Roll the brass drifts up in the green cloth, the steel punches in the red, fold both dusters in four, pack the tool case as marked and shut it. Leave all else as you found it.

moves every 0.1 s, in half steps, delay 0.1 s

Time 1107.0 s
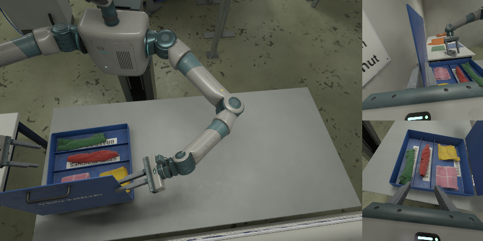C563 R342763326560579511518500402080e278693399 L448717284408525471472507596016e562714371

L497500517
L500498512496500500500
L500498509
hold
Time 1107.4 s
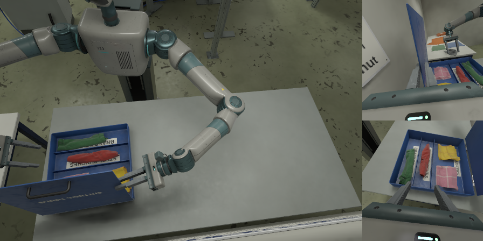C563 R342763326560579511518500402080e278693399 L447718286408525470472510595015e563714372

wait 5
L500496504
hold
hold
hold
L499498511497502498500
L496500519492502498500
L494502531488502498500
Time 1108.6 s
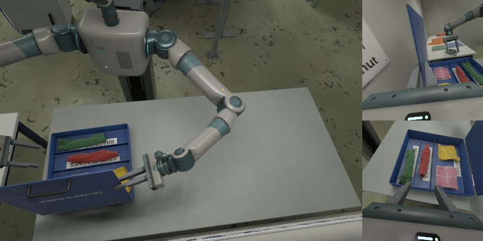C563 R342763326560579511518500402080e278693399 L447717286408525470472511595016e563714372

L494504540483500497500e515502515
L493506546480500495500e521498521
L493508546480500495500
L492510548480500495500
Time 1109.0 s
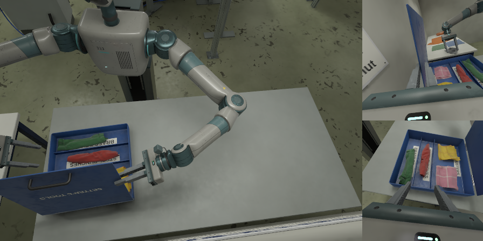C563 R342763326560579511518500402080e278693399 L446718292408523468472519594015e567714375

L493510546479500497500
L492512548479500497500
L493512546479502497500
L493514546478502495500
